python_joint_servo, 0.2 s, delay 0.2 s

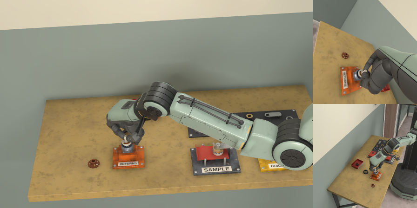R joints 28 24 85 -20 -71 17, 635 -366 70, -5 -16 -99, 68 -73 8, 0, tips 22 43 129, 25 67 130, 8 53 80, -13 50 72. Torso joints 681. Camera 703 738 1094, -11 -77 -63, -98 18 -4
arm.servo_j([0.491, 0.412, 1.476, -0.357, -1.233, 0.288])
arm.gripper.move(0.000)
arm.move_thumb(0.022, 0.043, 0.129)
arm.move_index(0.025, 0.067, 0.130)
arm.move_middle(0.008, 0.053, 0.080)
arm.move_ring(-0.013, 0.050, 0.072)
torso.move(0.681)

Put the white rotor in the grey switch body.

arm.servo_j([0.466, 0.440, 1.427, -0.439, -1.285, 0.406])
arm.move_thumb(0.022, 0.045, 0.128)
arm.move_index(0.025, 0.065, 0.130)
arm.move_ring(-0.013, 0.050, 0.071)
